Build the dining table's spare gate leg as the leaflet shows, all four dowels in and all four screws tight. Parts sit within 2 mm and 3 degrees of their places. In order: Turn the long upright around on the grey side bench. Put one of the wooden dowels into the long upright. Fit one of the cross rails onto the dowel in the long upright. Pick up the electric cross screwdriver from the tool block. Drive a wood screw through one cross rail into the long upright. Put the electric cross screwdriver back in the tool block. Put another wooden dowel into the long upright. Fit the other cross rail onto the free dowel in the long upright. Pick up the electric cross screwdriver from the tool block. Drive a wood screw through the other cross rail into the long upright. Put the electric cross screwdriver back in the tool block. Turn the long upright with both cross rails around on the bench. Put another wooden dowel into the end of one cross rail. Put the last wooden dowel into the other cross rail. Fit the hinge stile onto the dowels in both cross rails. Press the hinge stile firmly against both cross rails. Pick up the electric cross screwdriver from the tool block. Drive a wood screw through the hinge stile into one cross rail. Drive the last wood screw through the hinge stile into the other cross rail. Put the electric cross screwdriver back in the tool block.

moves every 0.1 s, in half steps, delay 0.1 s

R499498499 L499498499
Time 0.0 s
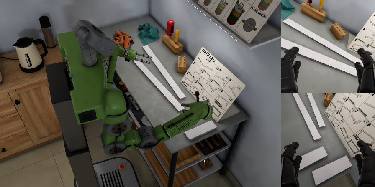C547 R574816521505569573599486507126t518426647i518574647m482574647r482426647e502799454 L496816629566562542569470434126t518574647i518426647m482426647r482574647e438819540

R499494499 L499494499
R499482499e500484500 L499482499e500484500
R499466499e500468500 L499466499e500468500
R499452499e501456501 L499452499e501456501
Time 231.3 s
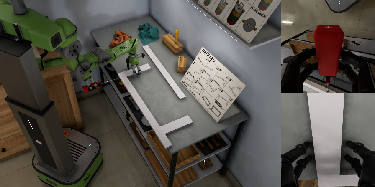C547 R482864648500600500544500410079t519453647i518548646m482547646r482453646e433782591 L411866610539590482461534585034t519525645i518474645m482475644r482525645e313800597

hold
L501498501
L506496503500498500500
L508496503500498503500
L511496503498500504500
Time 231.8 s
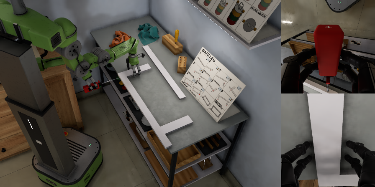C547 R482864648500600500544500410079t519453647i518548646m482547646r482453646e433782591 L412866610539590482460534585034t519525645i518474645m482475644r482525645e315800598

L513496505
L514496506499500501500
L515496508
L515496508
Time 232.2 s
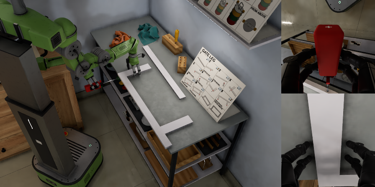C547 R482864648500600500544500410079t519453647i518548646m482547646r482453646e433782591 L415866611537591481459534585034t519525645i518474645m482475644r482525645e318800599

L514496506500500500500
Rt500503500i500497500m500497500r500503500 L514496506
R497502500t500509500i500491500m500491500r500509500 L511496506
R497504500t500512499i500488500m500488500r500512500 L507498504
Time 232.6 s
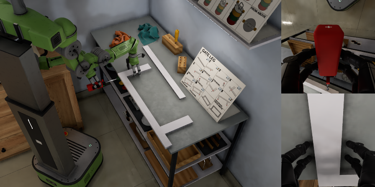C547 R482864648500600500544500410077t519454647i518546646m482546646r482454646e433782591 L419865613537591481459534585034t519525645i518474645m482475644r482525645e323799601

Rt500511499i500488500m500488500r500512500
R496500498t500505499i500491499m500491499r500509499 L500496500
Rt500521495i500469491m500468491r500532491
Rt500540484i500445473m500445473r500555473
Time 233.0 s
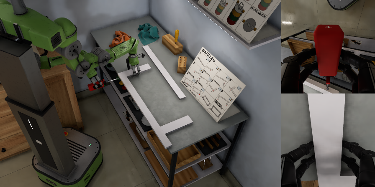C547 R482865649500600500544500410057t519464646i518536646m482536646r482464646e433782592 L419866614537591481459534585034t519525645i518474645m482475644r482525645e324799601

Rt499551473i500435455m500435455r500565455
hold
Ri500436456
Rm500436456r500564456 Li500559451r499441452
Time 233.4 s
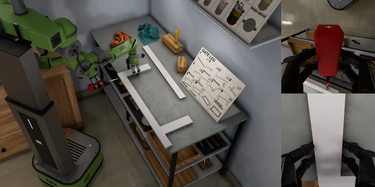C547 R482865648500600500544500410053t518466645i518534645m482534645r482466645e433782592 L419866614537591481459534585034t519525645i518474645m482475644r482525645e324799601

Rt501549474
hold
hold
R494500497 L501494501
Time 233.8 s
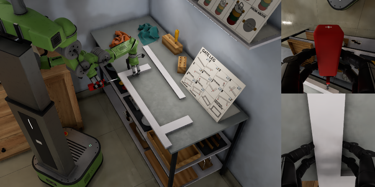C547 R482865648500600500544500410053t519466645i518534645m482535645r482466645e433782592 L420866614537591481459534585034t519525645i518474645m482475644r482525645e324799601

R493502496 L504492502
R489504494 L506492503
R488506492 L510490505
R485508492 L514488506
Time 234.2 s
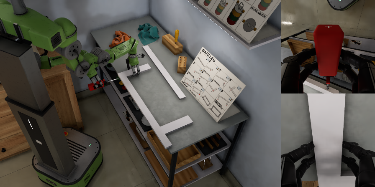C547 R482865648501600500544500410053t519466645i518534645m482535645r482466645e433783591 L420865614536591481459534585034t519525645i518474645m482475644r482525645e324799601

R481510491 L518486508
R479512489 L521484511t499455471i500559453m500558454r500441453
R476514486 L525482512
hold
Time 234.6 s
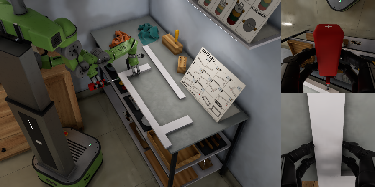C547 R482865648501600501544500410053t519466645i518534645m482535645r482466645e432783591 L420865614535592480459534585034t519525645i518474645m482475644r482525645e325799602

R475516488 L525482512
L525482512
L527482511
L527482511
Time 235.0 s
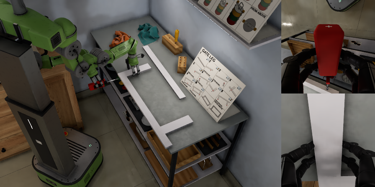C547 R482865648502600501544500410053t519466645i518534645m482535645r482466645e432783591 L420865614535592480459534585034t518525645i518474645m482475644r482525645e326799602

R476516486
L525482512
L527482511
L527484511
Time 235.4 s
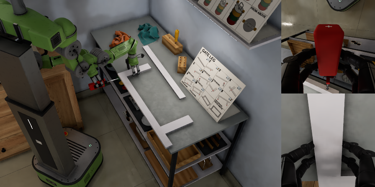C547 R482865648502600501544500410053t519466645i518534645m482535645r482466645e432783591 L421865615535592480459534585034t518525645i518474645m482475644r482525645e327799602

L527484511
hold
L527482511
hold
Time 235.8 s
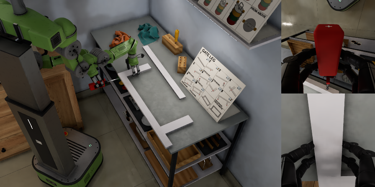C547 R482865648502600501544500410053t519466645i518534645m482535645r482466645e432783591 L421865615535591480459534584034t518525645i518474645m482475644r482525645e327799602

L525482512
L525482512
L527482511
L527484511
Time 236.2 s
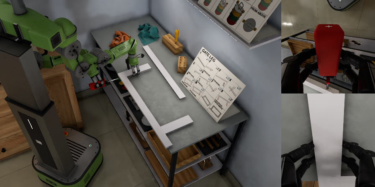C547 R482865648502600501544500410053t519466645i518534645m482535645r482466645e432783591 L422865615535591480459534584034t518525645i518474645m482475644r482525645e327799602

hold
L525482512
L527482511
L528482512
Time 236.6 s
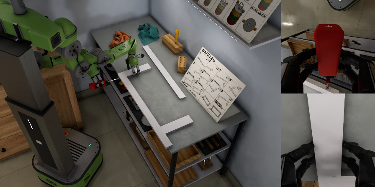C547 R482865648502600501544500410053t519466645i518534645m482535645r482466645e432783591 L422865615535591480459535584034t518525645i518474645m482475644r482525645e328799602

L528482512
hold
hold
hold
